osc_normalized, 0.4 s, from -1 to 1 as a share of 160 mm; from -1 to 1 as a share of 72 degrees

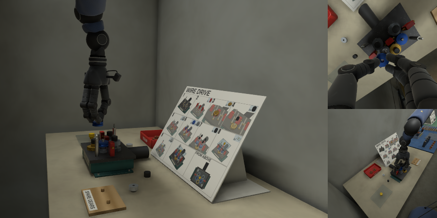R 551 -81 156, -1 0 -100, -72 -69 0, 13, tips 0 -17 175, 15 18 178, -15 18 178. Camera 340 -1029 323, 44 89 -14, 90 -44 3

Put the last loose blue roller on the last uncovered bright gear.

[-0.004, -0.072, -0.054, 0.000, -0.004, 0.040, 1.00, 0.000, 0.000, 0.000, 0.000, 0.000, 0.000, 0.000, 0.000, 0.000]
